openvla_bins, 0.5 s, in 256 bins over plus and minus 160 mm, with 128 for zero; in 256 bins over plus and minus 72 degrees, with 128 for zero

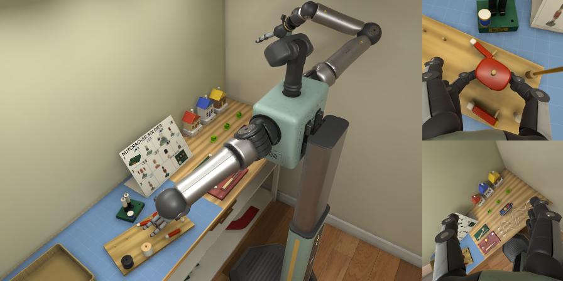R 311 -503 1744, -40 30 86, 91 10 39, 126, tips 0 -75 145, 23 74 147, 0 74 147, -23 74 147. L -243 367 1593, -52 42 74, 48 -57 66, 49, tips 0 34 144, 23 -89 139, 0 -32 146, -23 -90 139. Base. Camera 1366, -4 -77 -64

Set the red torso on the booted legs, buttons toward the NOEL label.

128 128 128 128 128 128 255 128 128 128 128 128 128 128 128 128 128 128 128 96 92 115 128 120 121 69 128 128 128 128 136 132 128 128 128 128 132 130 128 128 128
